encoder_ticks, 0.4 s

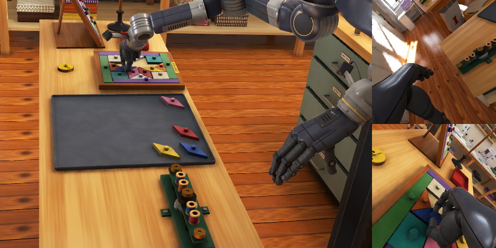R joints 58 84 -111 50 55 -67 94, 528 -620 19, 0 -6 -100, 8 -100 6, 2, tips 18 34 106, 19 58 108, 6 44 65, -10 42 58, -22 41 53. L joints -94 -66 142 127 79 -112 21, 335 347 252, 0 0 -100, -100 0 0, 96, tips 15 12 123, 21 -106 124, 4 -106 125, -13 -107 122, -28 -104 102. Torso joints 550. Base. Camera 812 1149 827, -25 -84 -49, -97 23 10
2711,3002,786,2621,2674,1286,3119,2,18,34,106,19,58,108,6,44,65,-10,42,58,-22,41,53,974,1295,3668,3489,2949,772,2284,96,15,12,123,21,-106,124,4,-106,125,-13,-107,122,-28,-104,102,550,0,0,2048

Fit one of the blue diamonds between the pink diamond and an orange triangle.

2703,2999,787,2613,2674,1283,3121,0,18,36,105,20,54,106,6,45,65,-10,41,59,-21,41,53,974,1295,3668,3489,2949,772,2284,96,15,12,123,21,-106,124,4,-106,125,-13,-107,122,-28,-104,102,550,0,0,2048
